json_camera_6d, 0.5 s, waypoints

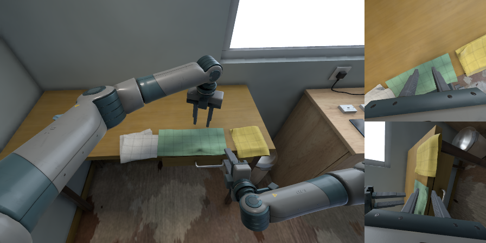R 179 140 707, -4 -38 93, 2 93 38, 41. L 83 3 767, 0 66 75, 96 20 -17, 44. Base. Head -3 49. Camera 1488, 0 -66 -75
{"right": {"position": [0.179, 0.140, 0.707], "rotation": [0.999, -0.037, 0.026, 0.024, 0.926, 0.377], "gripper": 0.041}, "left": {"position": [0.083, 0.003, 0.767], "rotation": [0.265, -0.727, 0.634, 0.964, 0.203, -0.171], "gripper": 0.044}, "base": [0.000, 0.000, 0.000], "head": [-0.050, 0.851]}

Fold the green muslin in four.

{"right": {"position": [0.179, 0.150, 0.727], "rotation": [0.999, -0.041, 0.026, 0.023, 0.868, 0.496], "gripper": 0.041}, "left": {"position": [0.150, 0.020, 0.797], "rotation": [-0.048, -0.755, 0.654, 0.999, -0.033, 0.036], "gripper": 0.044}, "base": [0.000, 0.000, 0.000], "head": [-0.051, 0.851]}
